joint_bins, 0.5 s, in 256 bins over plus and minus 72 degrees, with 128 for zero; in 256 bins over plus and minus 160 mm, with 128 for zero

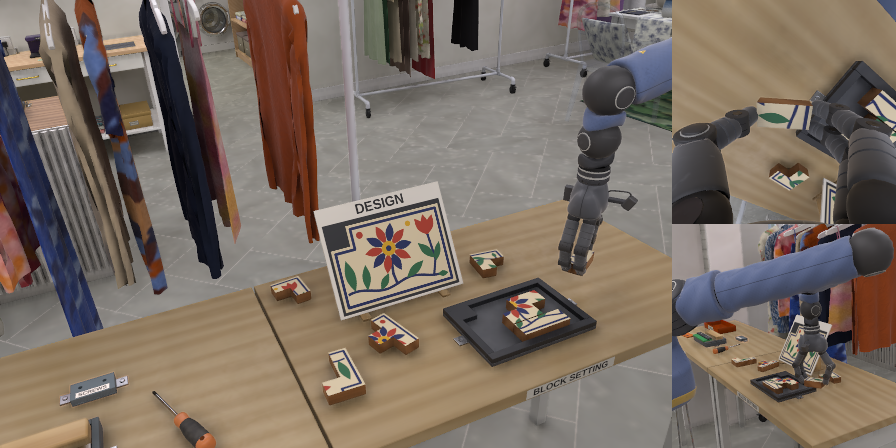R joints 122 63 -129 133 -74 3 56, 544 -378 86, 1 0 -100, -17 99 -1, 66, tips 0 -45 176, 15 44 178, -15 43 178. Torso joints 670. Base. Camera 103 671 764, 67 -57 -48, -67 -73 -8

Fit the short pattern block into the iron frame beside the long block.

121 103 135 130 137 129 105 85 128 128 128 128 128 128 128 128 128 129 128 128 128
